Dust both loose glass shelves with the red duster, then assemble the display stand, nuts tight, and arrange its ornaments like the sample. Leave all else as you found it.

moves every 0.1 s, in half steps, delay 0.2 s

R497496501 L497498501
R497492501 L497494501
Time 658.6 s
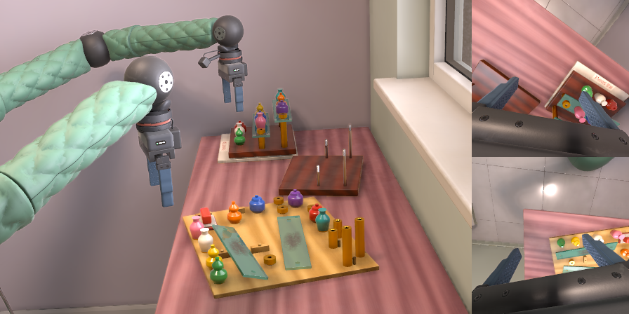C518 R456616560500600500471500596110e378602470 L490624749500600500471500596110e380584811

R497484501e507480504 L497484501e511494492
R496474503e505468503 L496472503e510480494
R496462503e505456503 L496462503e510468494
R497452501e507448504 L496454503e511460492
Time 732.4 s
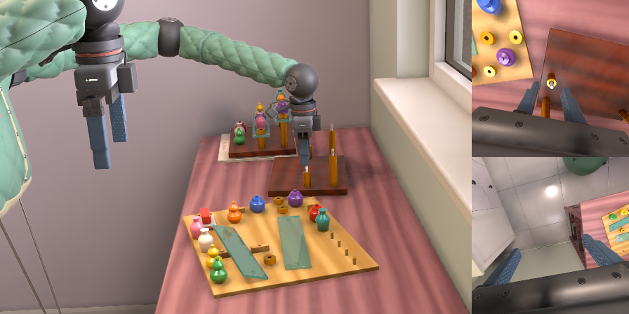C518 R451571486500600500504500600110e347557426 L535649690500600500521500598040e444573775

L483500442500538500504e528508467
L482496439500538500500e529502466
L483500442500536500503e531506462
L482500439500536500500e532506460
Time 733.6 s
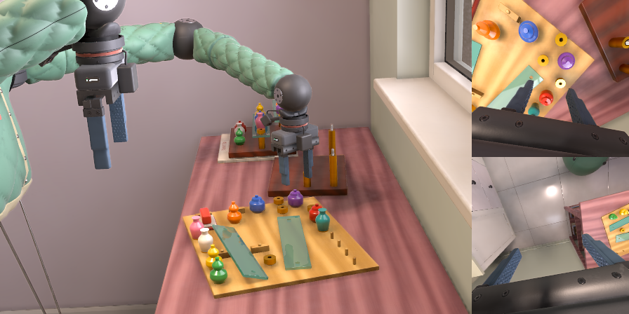C518 R451571486500600500504500600110e347558426 L526649651500600500586500550060e460573756

L484498440500536500504
L483500442500536500500
L483496442498536499503
L484502444498536499500
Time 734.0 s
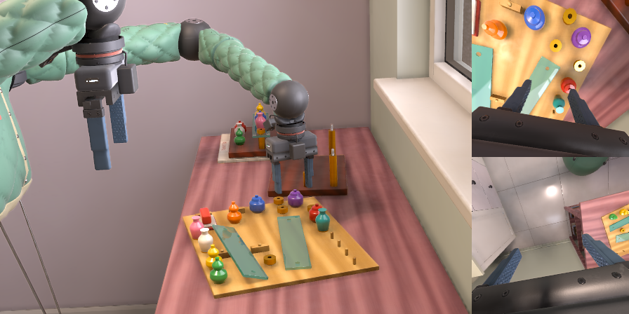C518 R451572485500600500504500600110e347558426 L523650637500600501597500525067e465573747

L487512455500530500500
L492526471500516500500e515514463
L495526488500506500500
L498512499
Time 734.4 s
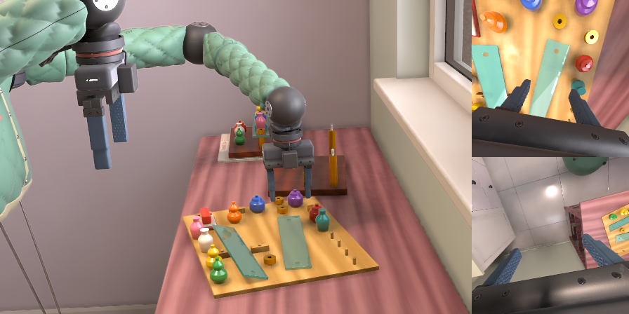C518 R451572486500600500504500600110e347557426 L520652626500600500600500502070e468575739

hold
hold
hold
L497522501
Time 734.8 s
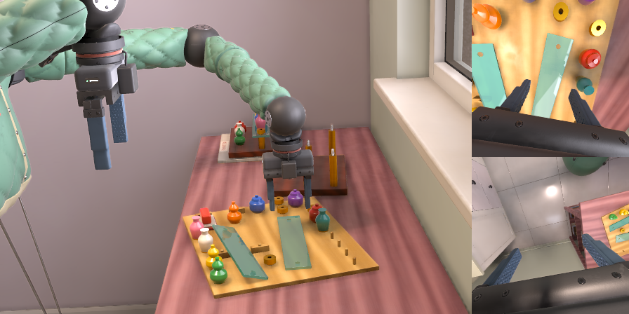C518 R451572486500600500504500600110e347557426 L520655625500600500600500501070e469575739

L497548501
L498562504
L498556504
L497544501
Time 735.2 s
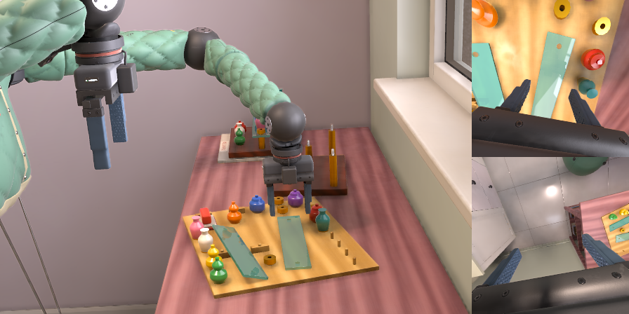C518 R451572486500600500504500600110e347557426 L520662625500600500600500501070e469580738

L497530501e506516485
L499512502
hold
hold
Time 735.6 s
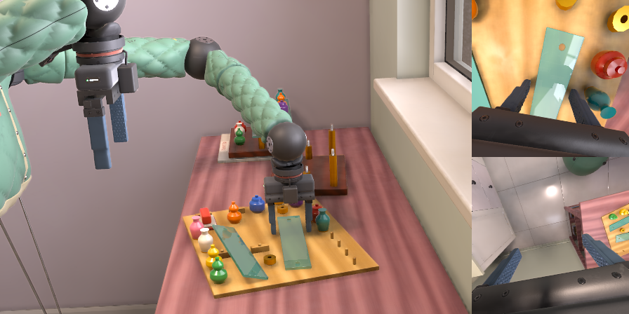C518 R451572486500600500504500600110e347557426 L520671625500600500600500501070e469583737

hold
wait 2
L499498502
L499500502
hold
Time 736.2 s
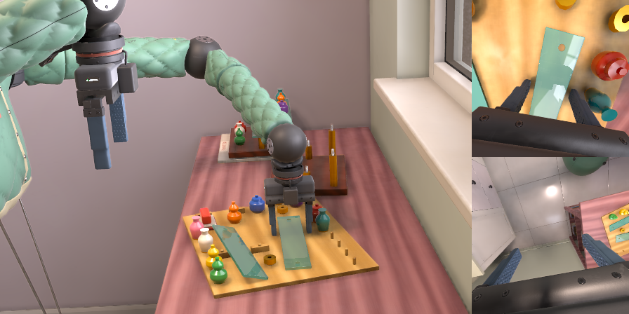C518 R451572486500600500504500600110e347557426 L520671625500600500600500501070e469583737

hold
hold
L499496502500500500475
hold
hold
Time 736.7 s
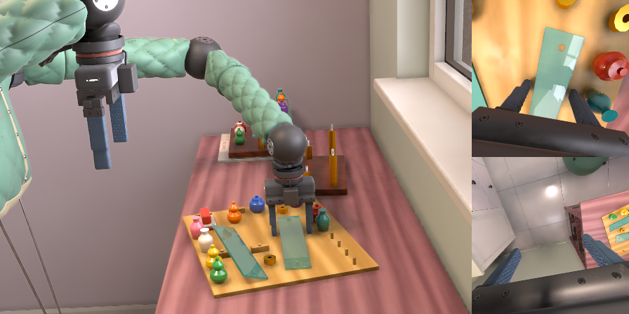C518 R451572486500600500504500600110e347557426 L520671625500600500600500501063e469584737

hold
L496486503
L496466503
L497448501
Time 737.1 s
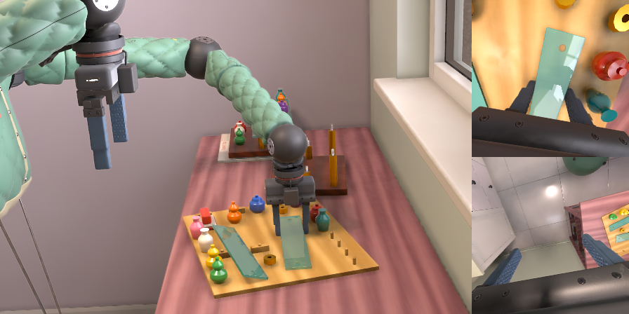C518 R451572486500600500504500600110e347557426 L520670625500600500600500501053e469583737

L497440501
L497450501
hold
L499494502
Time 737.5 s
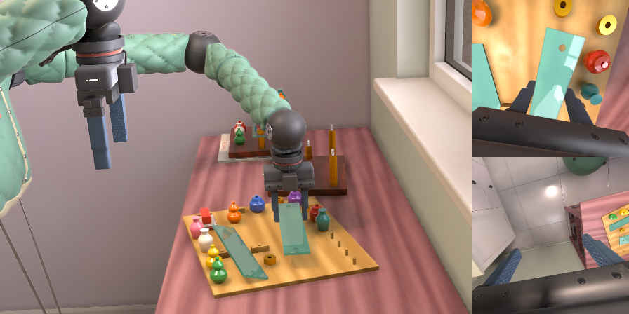C518 R451571486500600500504500600110e347557426 L520660625500600501600500501053e469579738

hold
L499496502498502499500
L497496501
L497496501498500499500
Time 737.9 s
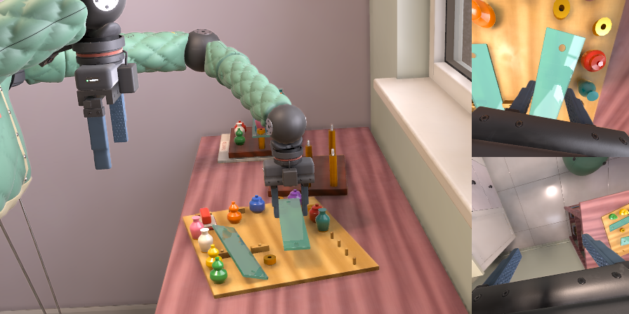C518 R451572486499600500504500600110e347557426 L520660625500600501600500500053e469579739

L498482504
L500456509e503478499
L504442531500502500500
L512448567500504500500
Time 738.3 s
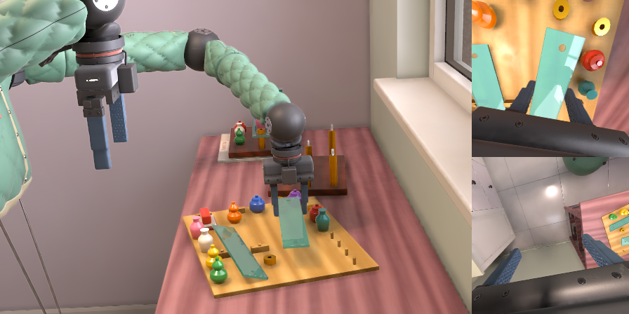C518 R451572486500600500504500600110e347557426 L520656626500600500600500500053e468576740

L516466599
L518482609497502501500e466492561
L520490612
L520492612500504500500
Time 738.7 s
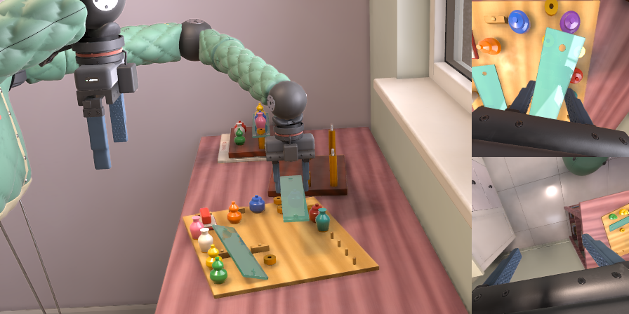C518 R451571486500600500504500600110e347557426 L523649644500600500600500498053e461572753

L519494611
L521492610500502500500e462496550
L520492612500502500500e461496549
L518492609e464500542
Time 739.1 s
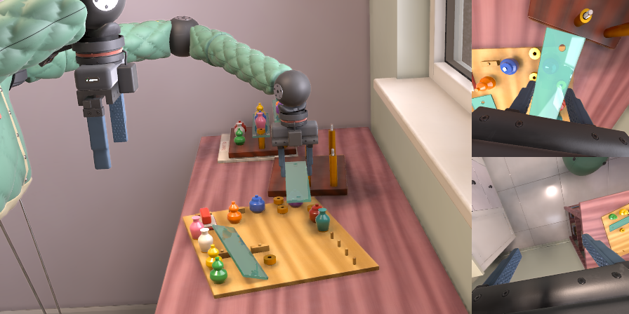C518 R451572486500600500504500600110e347557426 L528648667500600500600500496053e452571767

L519494611500502500500e466500539
L519492609498504499500e464500538
L519492609e466500534
L519490609500502500500e468498531
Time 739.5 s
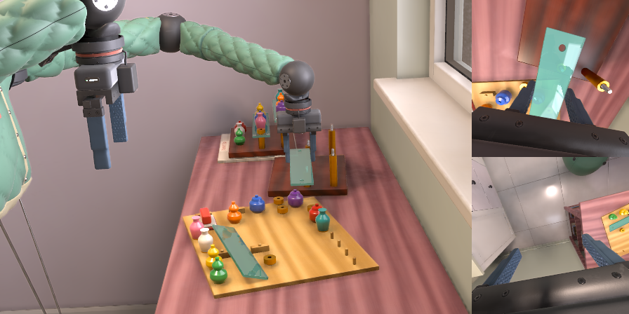C518 R451572486500600500504500600110e347558426 L533647691500600500600500493053e442570778

L519492611500502500500e474504525
L519490609501504498500e475504523
L520492608e479500518
L518498613500502500500e476504519
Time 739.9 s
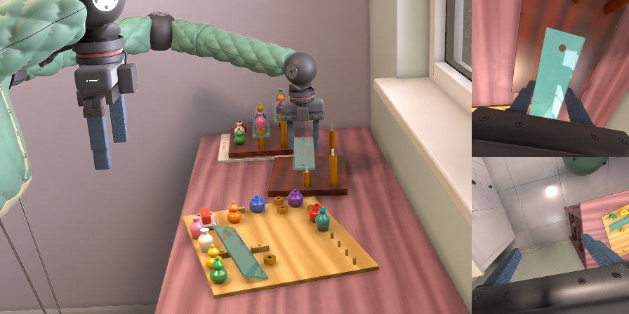C518 R451571486500600500504500600110e347557426 L538646717500600500600500491053e434569785

L514504589e488506510
L508524549
L502530517
hold
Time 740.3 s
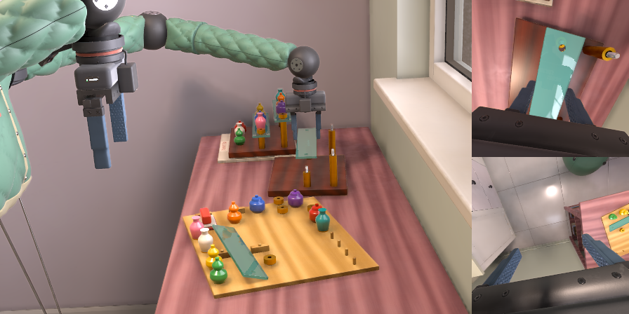C518 R451571486500600500504500600110e347557426 L541649732500600500599500490053e429570789

hold
hold
L497496501
hold
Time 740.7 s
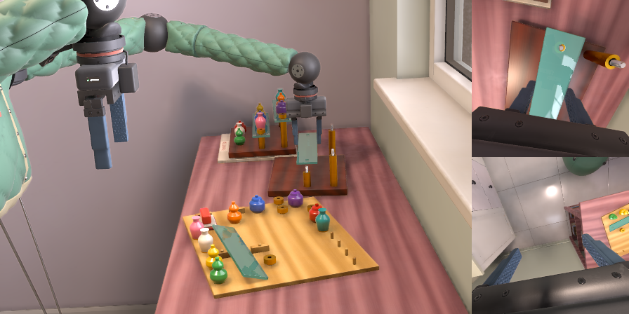C518 R451572486500600500504500600110e347557426 L541651732500600500600500490053e429571789

hold
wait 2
L498504499498502499500
L498512499
L497514501500502500500
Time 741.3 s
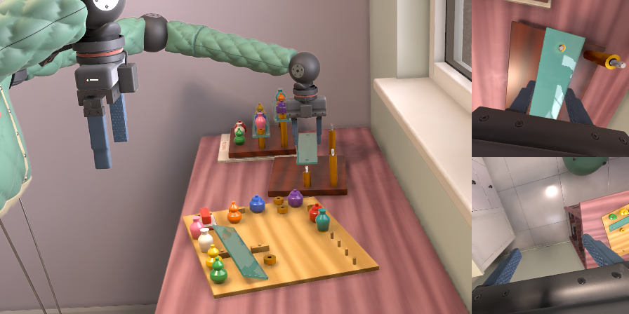C518 R451571486500600500504500600110e347557426 L541652732500600500599500489053e429571789

L497512501
L497512501
L497514501
L498514499
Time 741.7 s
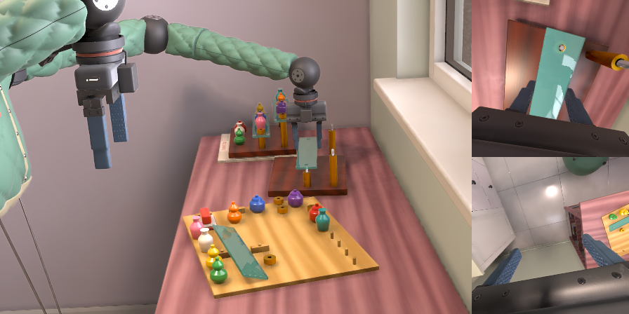C518 R451571486500600500504500600110e347557426 L541655732500600500599500489053e430573789

L500512500
hold
hold
L497498501
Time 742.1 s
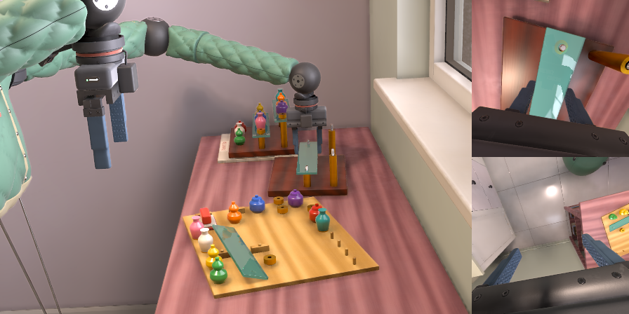C518 R451571486500600500504500600110e347557426 L541658732500600500599500489053e430574788

hold
L497500501500500500515
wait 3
L499492502
L499468502500498500500
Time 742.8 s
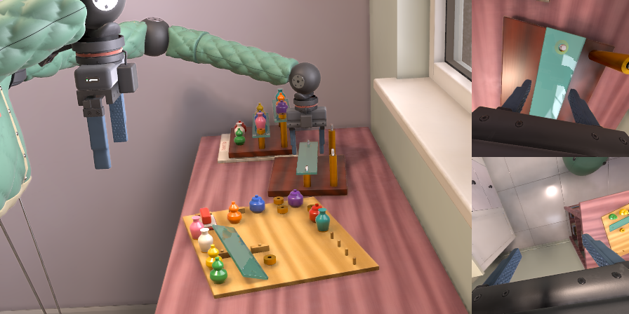C518 R451572486500600500504500600110e347557426 L541658732500600500599500489068e430574788

L498442499500492500495e504480497
L496426487498480499500e510474494
L493430469500470500492e515476490
L494456438500464500500e531492476
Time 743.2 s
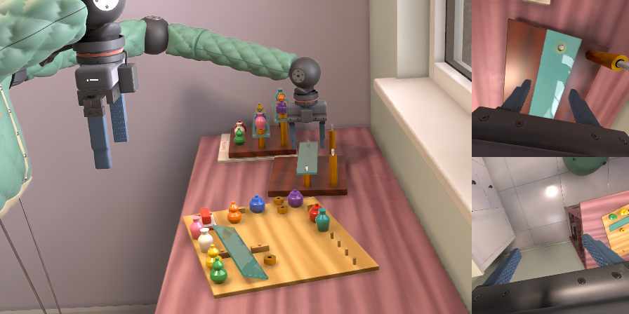C518 R451571486500600500504500600110e347557426 L541650732500600500600500493068e429570789

L494488409500462500496e544500464
L494502391500462500500
L492504394500462500496
L489502392498462499500
